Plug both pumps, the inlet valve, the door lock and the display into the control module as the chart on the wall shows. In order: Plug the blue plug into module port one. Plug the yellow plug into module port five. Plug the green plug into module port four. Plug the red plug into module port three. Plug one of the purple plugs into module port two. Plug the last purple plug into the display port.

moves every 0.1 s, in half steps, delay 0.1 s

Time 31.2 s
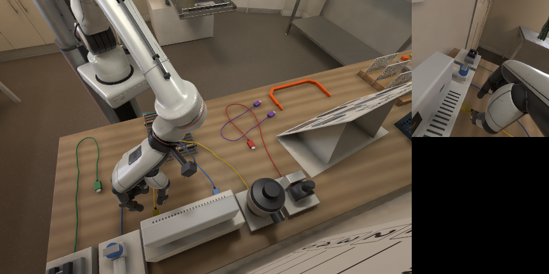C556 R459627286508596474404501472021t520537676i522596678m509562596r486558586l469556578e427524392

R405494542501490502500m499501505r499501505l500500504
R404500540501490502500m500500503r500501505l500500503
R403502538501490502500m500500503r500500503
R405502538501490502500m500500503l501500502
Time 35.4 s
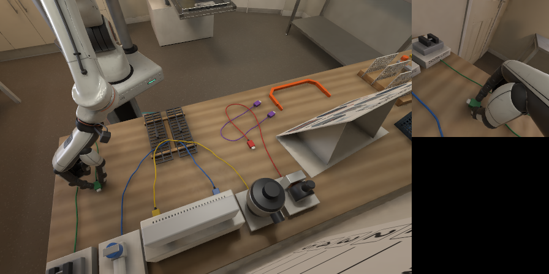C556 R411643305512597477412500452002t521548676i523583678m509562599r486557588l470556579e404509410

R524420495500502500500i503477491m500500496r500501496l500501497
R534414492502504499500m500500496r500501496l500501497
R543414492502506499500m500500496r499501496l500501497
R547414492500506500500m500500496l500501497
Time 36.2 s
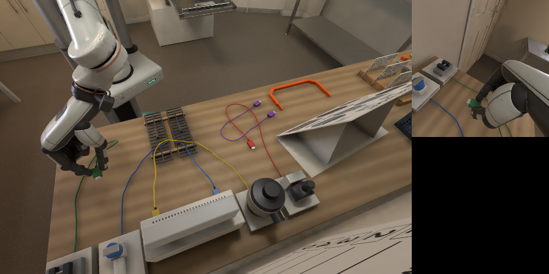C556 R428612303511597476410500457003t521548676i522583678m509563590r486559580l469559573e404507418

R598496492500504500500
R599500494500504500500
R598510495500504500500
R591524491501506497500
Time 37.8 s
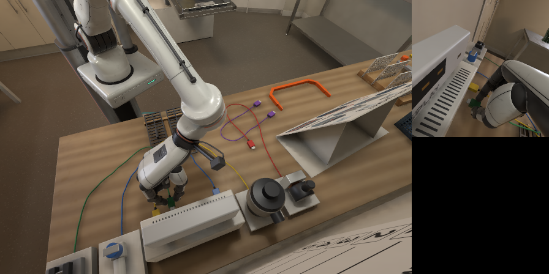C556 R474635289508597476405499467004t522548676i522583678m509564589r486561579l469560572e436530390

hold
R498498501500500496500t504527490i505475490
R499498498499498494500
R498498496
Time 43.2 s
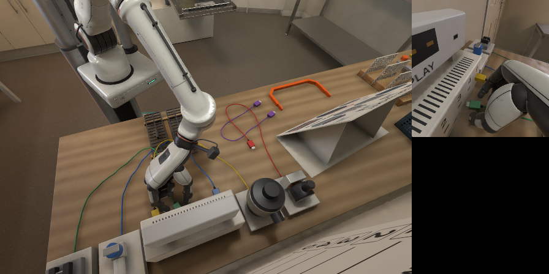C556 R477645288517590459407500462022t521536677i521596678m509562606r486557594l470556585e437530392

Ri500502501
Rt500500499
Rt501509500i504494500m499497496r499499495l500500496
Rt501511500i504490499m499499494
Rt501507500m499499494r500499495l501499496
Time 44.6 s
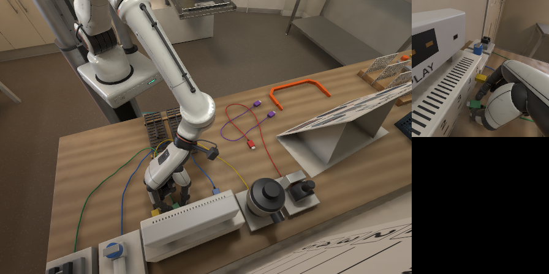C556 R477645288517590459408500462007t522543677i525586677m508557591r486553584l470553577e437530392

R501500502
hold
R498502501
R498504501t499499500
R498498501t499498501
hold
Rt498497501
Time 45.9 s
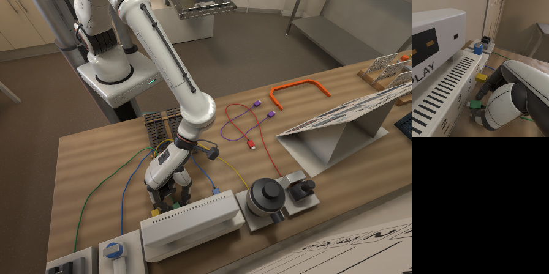C556 R477645288517590459408500462009t522543677i523589678m509558597r486555589l470554581e437530392

Rt500506499i500497500
Rt499506499i500496500
Ri500496500
Rt500503499i500497499m500500499
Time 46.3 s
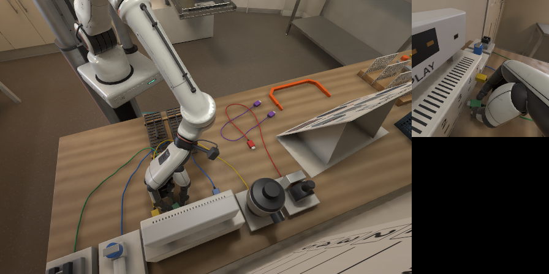C556 R477645288517590459408500462005t522549677i522588678m509562606r486557594l470555584e437530392

Rt500508498i501492498m500500496r500500497l501500498
Rt501511497i502490497m500499495r500500496l501501496
R499498512t500507498i501494498m500500495r500500496
R501498524t500506499i501496499m500500495r500500496l501501496
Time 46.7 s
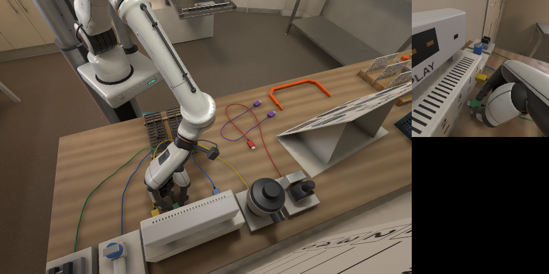C556 R477645288517590460408500462003t522549677i522586678m509562601r486557590l470556581e437530392

R503498534m500500496r500500496l500501497
R503498538m500500496r500501496l500501497
R503496534m500500496r500501497l500501497
R502496526
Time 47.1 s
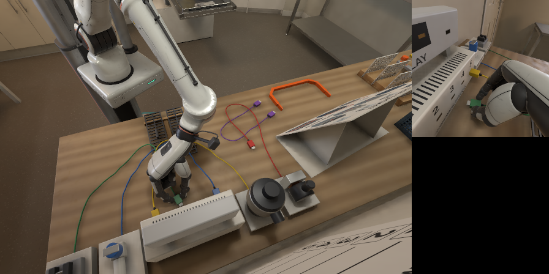C556 R478645296517590459408500462004t522550677i523588678m509562596r486558586l470558577e437527395

R500498513r499502498
hold
hold
Rt500504499i500495499
Rt500502499i500498499
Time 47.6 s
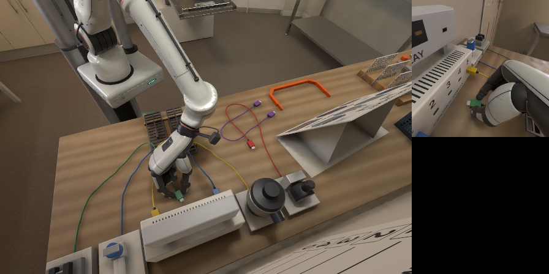C556 R478645298517590459408500462004t522550677i523588678m509562594r486559583l470558575e437526397

Rt500499500i500501500
Rt500499500
Rt500498500i500502500
Rt500498500i500502500
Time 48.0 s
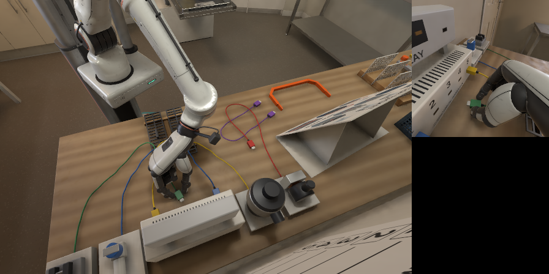C556 R478645298517590459408500462006t522548677i522589678m509562594r486559583l469558575e437526397

Rt500495500i500505500m500500501r500500501l500500501
Rt500489500i499509500m500500503r500498504l501498503
Ri499507500m500501506r500497505l501498506
Ri499503500m499501506r500497505l501499506
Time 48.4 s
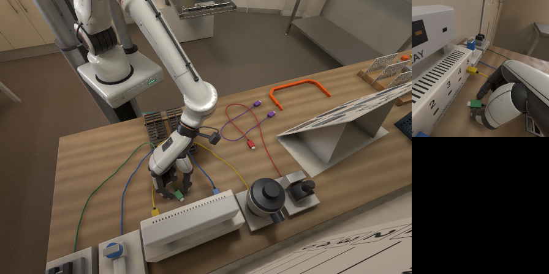C556 R478645298517590459408500462015t522542677i522595678m509562595r486559585l469557577e437526397

Rm499501505r500499504l500499505
Rr500500503l500500503
Ri500499500m500500503r500501502
R500498500505498502500r500501502
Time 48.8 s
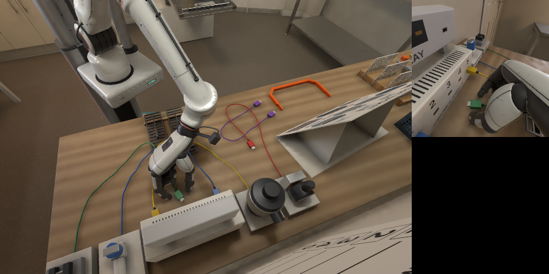C556 R478645298517590459408500462023t522536677i522598678m509563602r486556591l469555584e437526397

R502496499513496505500m500500502r500501502
R500496496520496508500m500499502
R499496494522494509500
R500498496520494508500
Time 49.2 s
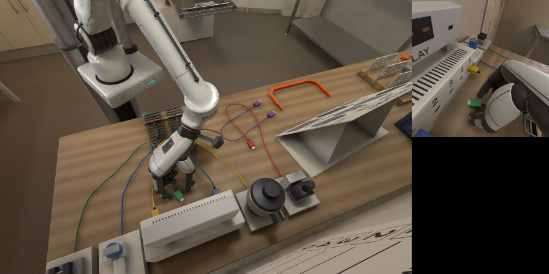C556 R479645298513594470409500460022t522536677i522598678m509562604r486557594l469556584e437528394

R501496497513496505500m500500501
R500498500508498503500
hold
hold
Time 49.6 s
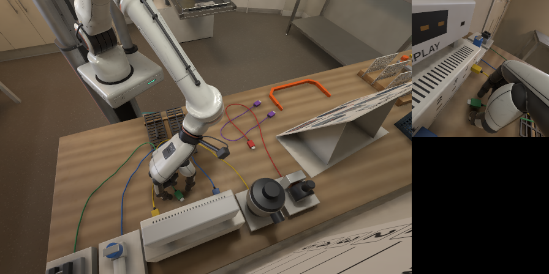C556 R479645298510597479410500457022t522536677i522598678m509561605r486557594l469556584e438530393

hold
R496498500497490499500
R495498498497480499500
R492500497498474501500
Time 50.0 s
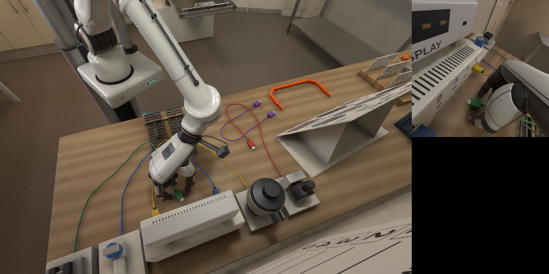C556 R479645298512597479412500453022t522536677i522598678m509561605r486557594l469556584e437529393

R492500497500472500500
R494500501499478498500
R496498502499486498500t499500500
hold
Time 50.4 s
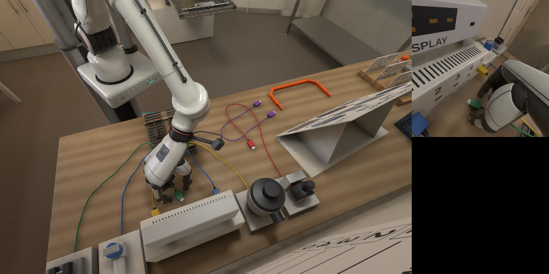C556 R478645297515597481422500438022t522536677i522598678m509561605r486557594l469556584e433525395

hold
R498500501
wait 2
Rt500506500i499494500
hold
Rt500506500i500493500
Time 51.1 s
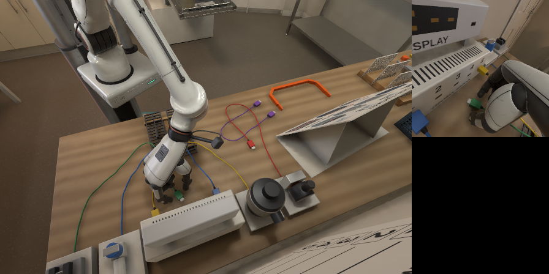C556 R478645297516597481423500437021t521537677i522597679m509561605r486557594l469556584e432524396

Rt500505500i501493500
Rt500505500i501493500
Rt500506499i501493499
Rt499506499i500493499
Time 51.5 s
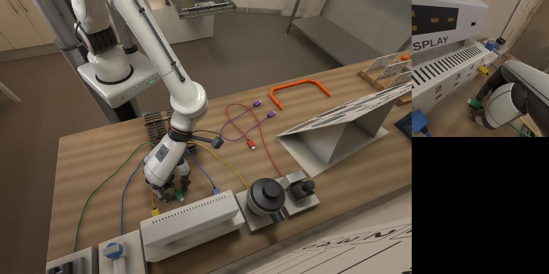C556 R478645297516597481423500437010t522543677i522588679m509562606r486557594l469556584e432524396

Rt499506500i500494500
Rt500505498i501495498m500500499
Rt501515495i502487495m500500496r500500496l501500497
Rt502523491i504478491m500499495
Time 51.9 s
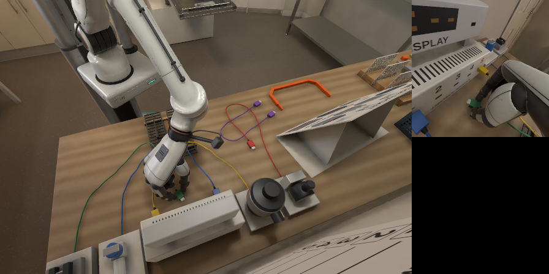C556 R478645297516597481423500437005t522546677i523583678m509562605r486557594l470556584e432524396

Rt502525491i504477491m500500495r500500496l501501496
R498494501498502501500t502521493i504479492m500500495r500500496l501501496
R500488500498506501500t501513497i502486496m500500496r500500496
R499476498500514500500t501510498i501490497m500500496r500501496l500501497
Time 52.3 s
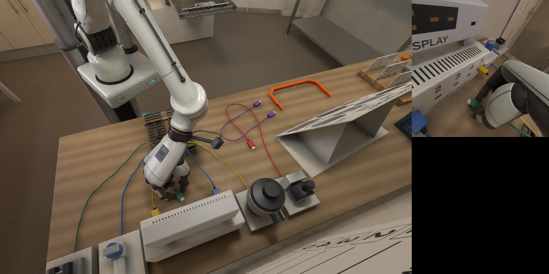C556 R478645297515597480422499438003t521548676i523583678m509562598r486557588l470557579e433525396

R496466493500524500500m500500496r500501496l500501497
R493464486500530500500t502512497i502488496m500500496r500501496l500501497
R492468479500532500500t502515495i502486495m500500496r499501496l500501497
R488476475500530500500t502517494i502483494m500501496l500501497
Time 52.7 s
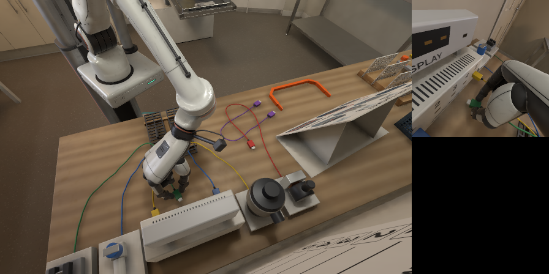C556 R477639295512597478413500450004t521547677i523583678m509562594r486558583l470558575e434526395

R488482475500524500500t502520494i503481493m500501497r499502498
R490490480500518500500t503522493i504479492m500502498
R493494486500512500500t503524492i504477491r500502499
R494496492r500502499
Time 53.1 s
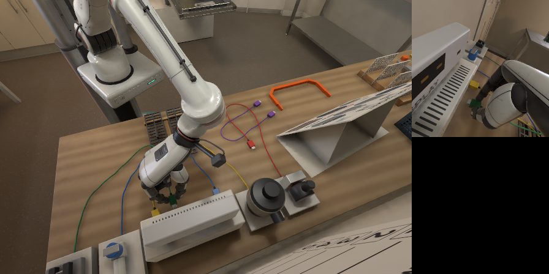C556 R475635290508597476405500467004t521548676i523583678m509564590r485560580l469559573e436530390

Rt502521493i503480492m500500499
R498498501500500500500t502513496i502487495r500501499
Rt502510497i502490497
hold
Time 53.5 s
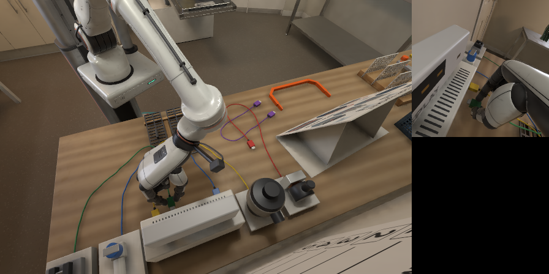C556 R474635289508597476405500470004t521548676i522583678m509564589r486561579l469559572e436531389

R498498501t502512497i502489497
R498496496502504499500
R499496494
R501498493501502497500
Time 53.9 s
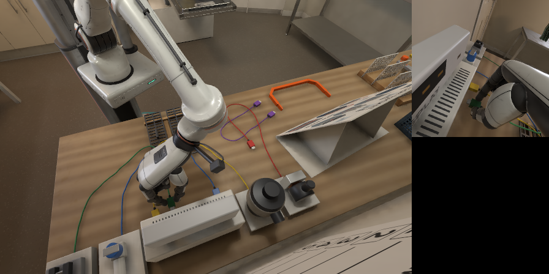C556 R474635289507597477404500471005t522548676i523584678m509564589r486561579l469559572e437532389

R502498495i501488496
R501498493
R501498493500502500500
R501498493
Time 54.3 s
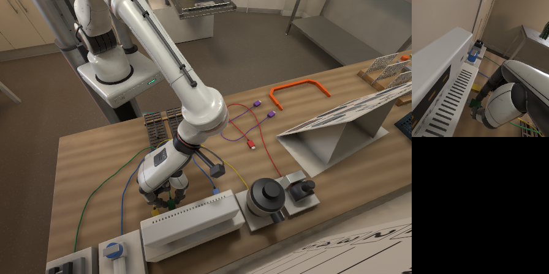C556 R475635287508597477404501472005t522547676i522583678m509564589r486561579l469559572e437533387

R501500493500502500500
R502498495499504498500
R502498495499506498500t502513497i502487496
R502500495500506500500t503515496i503484495
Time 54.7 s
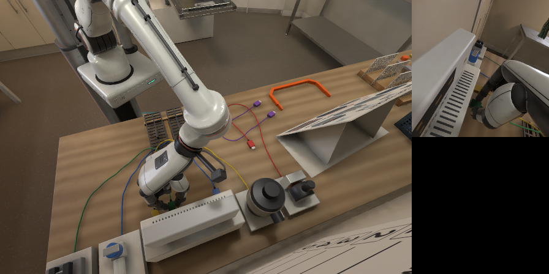C556 R475635286508597477403502474005t521548676i522584678m509564589r486561579l469559572e438535386

R503500492500506500500t503518494i503481493
R503500492498506501500t504521493i504478492
R503500492498508501500t505523492i505476490
R504500489499506498500t506525491i505473489
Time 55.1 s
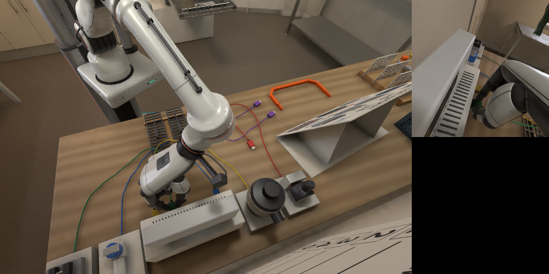C556 R476635285506597477402501480004t520549676i523584678m509564589r486561579l469559572e440538384

R505500487499504498500
R506500484t507524492
R507500483
R506500484
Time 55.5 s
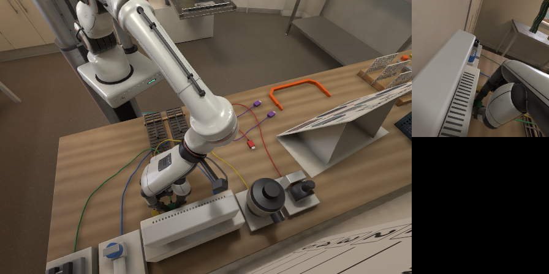C556 R476635284506597477401502483003t519549676i523584678m509564589r486561579l469559572e440540383

R504500485t505524492
hold
hold
hold
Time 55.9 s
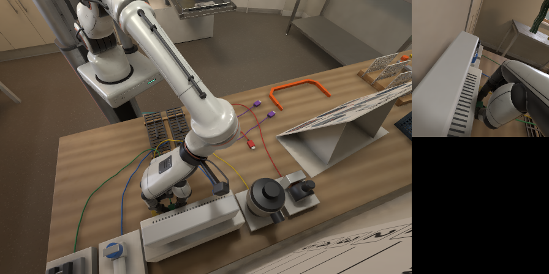C556 R476635283506597477401502483002t515550675i523584678m509564589r486561579l469559572e441541382

R502500495t506518495i503479493
R500500500t502506498i501493498
R499498503t500499500i500501500
R499496503t500499500
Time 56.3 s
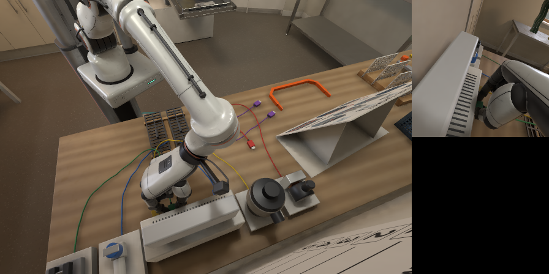C556 R477635283506597477402502483004t515549675i522586678m509564589r486561579l469559572e440540383

R498486505t500498500i500501500
R496474511t500498500i500501500
R499462525500498500500t501494500i499505499m500499502r500499502l500499502
R506460539t503489501i499510500m500500503
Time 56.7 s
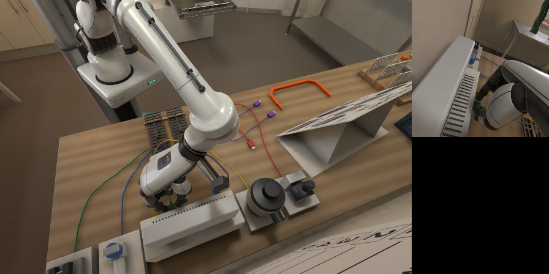C556 R476631285506597476402502482007t515547675i522588678m509564589r486561579l469559572e440538384

R529470555500496500500t504490501m500498510r500497508l501497507
R554484565501494502500t504494501m500499506r500498505l501498505
R569494569499494503500m499499509r500496506l501497505
R573500567498494501500t502499500m499500508r500497505l501498504
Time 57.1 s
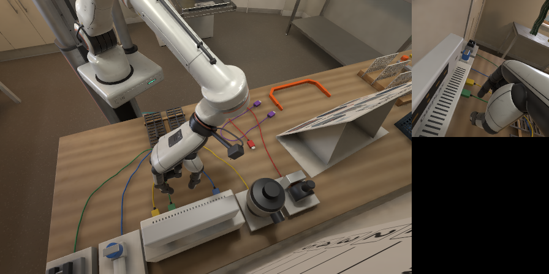C556 R485626297507597476402501479022t520536676i521597679m509562597r486558586l469556579e440532391

R573502567500492500500
R571502563502492499500r500500503l501500502
R572502565502492499500m500500502r500501502l500501502
R572502565500492500500
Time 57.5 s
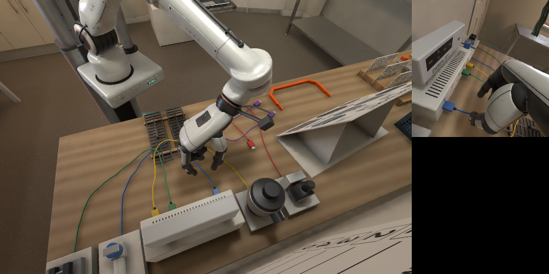C556 R501626311507597476404501473022t521536676i522598679m509562604r486555592l470554583e446533397

R572502565500492500500m500500501r500501502l500501502
R571502563500492500500
R571502563500492500500
R574502564502492499500
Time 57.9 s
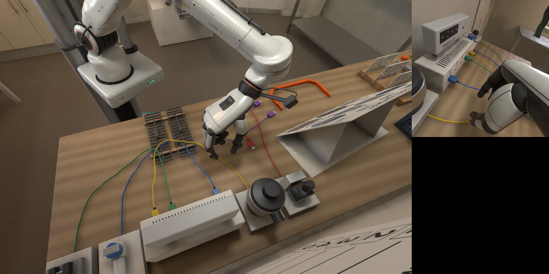C556 R517627325508597476405500468022t521536676i522598679m509562605r486557594l470555585e454537403

R573506562501492497500
R569512560499492498500
R559526553500492500500
R548540543500492500500
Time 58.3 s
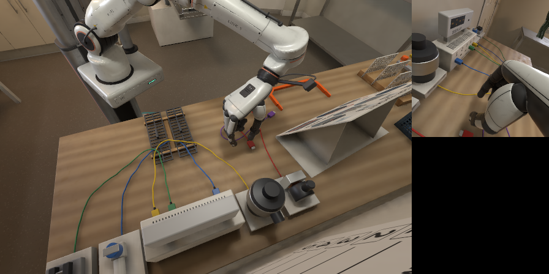C556 R533629339509597476407499463022t521536676i522598679m509562605r486557594l470555585e462543408

R532546529501492497500
R518540518
R508528507501496497500
R504516505
